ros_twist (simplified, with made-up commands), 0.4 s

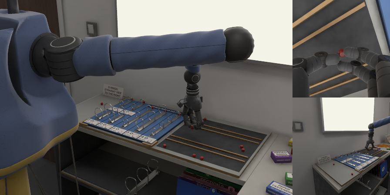R 665 -436 839, 7 -3 -100, 53 85 1, 0, tips 0 -14 158, 15 14 161, -15 3 156. Base. Camera -736 -1113 1599, 77 52 -36, 56 -83 -1

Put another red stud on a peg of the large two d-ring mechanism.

twist: {linear: {x: 0.003, y: 0.228, z: 0.055}, angular: {x: -0.01, y: 0.01, z: 0.03}}
gripper: {position: 0.000}
thumb: {thumb_x: 0.000, thumb_y: 0.000, thumb_z: 0.000}
index: {index_x: 0.000, index_y: -0.006, index_z: 0.000}
middle: {middle_x: 0.000, middle_y: 0.000, middle_z: 0.000}
cmd_vel: {linear: {x: 0.000, y: 0.000}, angular: {z: 0.000}}
